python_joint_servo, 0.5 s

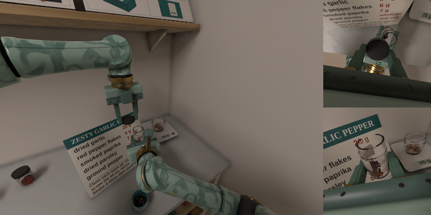R joints 48 9 -62 109 134 83 32, 563 43 157, 95 26 -19, 26 -96 2, 42. L joints 128 14 -108 73 156 -109 110, 534 69 276, 0 0 -100, 36 -93 0, 46. Torso joints 306. Base. Camera 169 -10 510, 87 -10 -48, -12 -99 0
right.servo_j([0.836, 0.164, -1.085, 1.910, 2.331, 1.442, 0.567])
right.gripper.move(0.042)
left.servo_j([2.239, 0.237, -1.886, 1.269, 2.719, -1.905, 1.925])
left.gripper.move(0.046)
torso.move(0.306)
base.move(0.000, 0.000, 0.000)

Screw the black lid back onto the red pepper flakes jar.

right.servo_j([0.839, 0.141, -1.082, 1.925, 2.346, 1.503, 0.535])
right.gripper.move(0.033)
left.servo_j([2.135, 0.156, -1.887, 1.204, 2.610, -1.816, 1.898])
left.gripper.move(0.036)
